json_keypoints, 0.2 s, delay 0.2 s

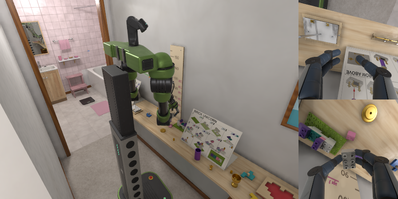R 438 136 978, 1 6 -100, -79 61 3, 25, tips 0 -21 144, 12 22 146, -12 22 146. L 262 738 1023, 0 0 -100, -25 97 0, 37, tips 0 28 146, 12 -27 147, -12 -27 146. Base. Camera -403 -953 1893, 42 77 -47, 86 -50 -5
{"right": {"points": [436.9, 128.5, 1097.5, 455.9, 122.2, 977.1, 420.0, 149.9, 978.5], "thumb": [0.0, -20.6, 144.3], "index": [11.5, 22.0, 146.0], "middle": [-11.5, 21.6, 146.1]}, "left": {"points": [262.6, 738.2, 1142.8, 254.9, 765.9, 1022.8, 269.1, 710.2, 1022.8], "thumb": [0.0, 27.7, 145.7], "index": [11.5, -26.7, 146.6], "middle": [-11.5, -27.0, 146.4]}, "base": [0.0, 0.0, 0.000]}

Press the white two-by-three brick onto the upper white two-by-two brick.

{"right": {"points": [476.6, 102.5, 1106.8, 484.8, 100.1, 986.1, 454.3, 103.0, 987.9], "thumb": [0.0, 3.0, 134.8], "index": [11.5, 0.9, 138.2], "middle": [-11.5, -0.8, 137.3]}, "left": {"points": [262.7, 738.3, 1142.7, 255.1, 766.1, 1022.7, 269.2, 710.4, 1022.7], "thumb": [0.0, 27.5, 145.6], "index": [11.5, -26.8, 146.6], "middle": [-11.5, -26.9, 146.4]}, "base": [0.0, -0.1, 0.000]}
